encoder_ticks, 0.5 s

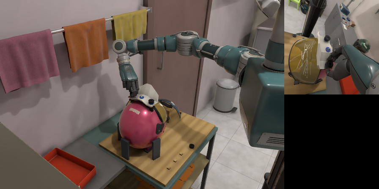R joints 91 50 -99 56 127 -101 -118, 547 -325 1086, 1 0 -100, -58 81 0, 30, tips 15 25 124, 24 69 126, 7 71 125, -10 42 57, -23 41 52. Torso joints 821. Base. Camera 308 642 1639, 17 -85 -50, -98 -19 0
3082,2611,918,2685,3496,899,702,30,15,25,124,24,69,126,7,71,125,-10,42,57,-23,41,52,821,0,0,2048

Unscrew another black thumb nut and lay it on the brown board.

3073,2848,951,3013,3431,1356,1377,31,15,24,124,24,70,126,7,71,125,-10,41,61,-21,40,56,821,0,0,2048
